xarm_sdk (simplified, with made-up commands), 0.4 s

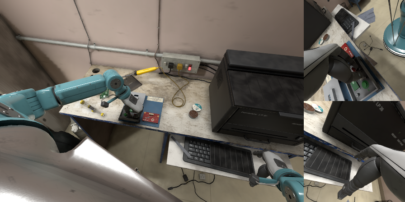R 412 -232 68, 0 0 -100, 100 0 0, 96, tips 15 -12 123, 21 106 124, 4 106 125. L 372 303 37, -8 22 -97, -33 91 24, 5, tips 15 -32 124, 16 -61 125, 6 -43 74. Base. Head 31 53. Camera 123 38 626, 51 31 -80, 52 -85 0
right.set_servo_cartesian([411.8, -232.0, 68.2, 180.0, 0.0, 90.0])
right.set_gripper_position(850)
right.move_thumb(15.0, -12.0, 123.1)
right.move_index(21.2, 105.6, 124.3)
right.move_middle(4.0, 106.3, 125.3)
left.set_servo_cartesian([372.3, 303.2, 37.2, 166.3, -0.1, -160.1])
left.set_gripper_position(47)
left.move_thumb(15.2, -31.8, 124.2)
left.move_index(15.8, -60.8, 125.0)
left.move_middle(6.5, -43.3, 74.5)
base.move(0.0, 0.0, 0.0)
head.move(31.4, 53.5)

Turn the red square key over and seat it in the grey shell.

right.set_servo_cartesian([411.9, -232.0, 68.2, 180.0, 0.0, 90.0])
left.set_servo_cartesian([376.8, 304.3, 40.4, 166.2, -0.1, -160.1])
left.set_gripper_position(59)
left.move_thumb(15.2, -31.2, 124.5)
left.move_index(14.8, -62.8, 126.0)
left.move_middle(6.4, -43.4, 73.8)
base.move(-0.1, 0.0, 0.0)
